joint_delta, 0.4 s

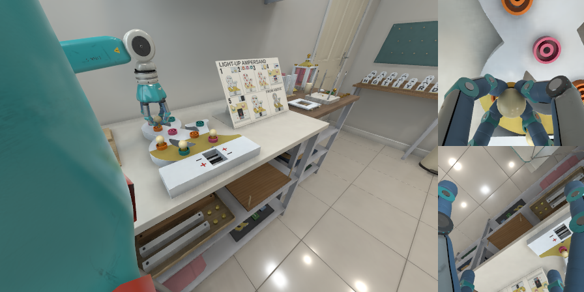R joints 99 16 -53 88 98 -109 5, 351 47 383, 0 0 -100, 0 100 0, 126, tips 0 -73 123, 72 0 123, 0 72 123, -72 0 123. L joints -20 61 20 114 -115 98 46, 252 557 105, 0 1 -100, 77 63 0, 14, tips 0 14 120, 14 0 120, 0 -13 119, -13 0 120. Torso joints 527. Base. Head 52 34. Camera 131 69 319, 51 65 -57, 78 -62 0

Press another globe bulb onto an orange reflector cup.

L711513317426488507580486t500481486i473500480m500527479r527500480 B500500500 E499499
